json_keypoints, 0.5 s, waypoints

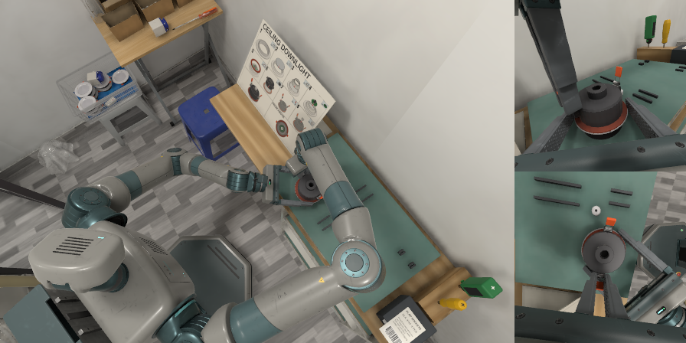R 637 -100 105, 0 3 -100, -98 21 0, 15. L 621 -147 57, 63 -70 -32, -74 -67 0, 104. Base. Camera 312 -281 1141, 20 27 -94, 69 -72 -6
{"right": {"points": [636.8, -103.6, 224.9, 653.8, -103.9, 104.9, 620.1, -96.6, 105.0]}, "left": {"points": [545.3, -62.5, 95.3, 575.3, -188.4, 56.5, 667.7, -105.1, 56.9]}, "base": [0.0, 0.0, 0.000]}

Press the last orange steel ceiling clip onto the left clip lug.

{"right": {"points": [636.8, -102.3, 227.5, 659.6, -105.3, 107.4, 613.6, -95.3, 107.6]}, "left": {"points": [544.7, -62.5, 93.7, 576.3, -187.2, 54.7, 665.9, -105.9, 55.1]}, "base": [-0.1, 0.1, 0.000]}
